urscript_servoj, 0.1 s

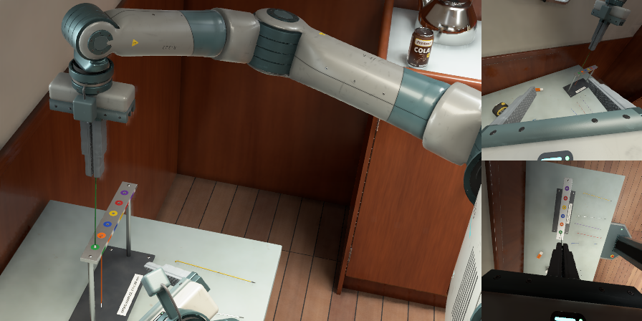R joints 94 26 -80 69 -91 102 134, 734 -192 386, 0 0 -100, -100 0 0, 3. L joints 37 31 -18 137 -127 86 37, 589 114 399, 64 -60 -49, -50 -80 33, 128. Torso joints 866. Camera 329 855 1215, 12 -80 -58, -98 -20 8
servoj([1.6428, 0.4480, -1.3957, 1.2120, -1.5889, 1.7857, 2.3355]) # right
rq_move(250) # right
servoj([0.6388, 0.5329, -0.3118, 2.3966, -2.2238, 1.5046, 0.6543]) # left
rq_move(0) # left
set_torso([0.866])

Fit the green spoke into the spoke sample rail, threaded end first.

servoj([1.6305, 0.4518, -1.3987, 1.2218, -1.5949, 1.7742, 2.3397]) # right
rq_move(247) # right
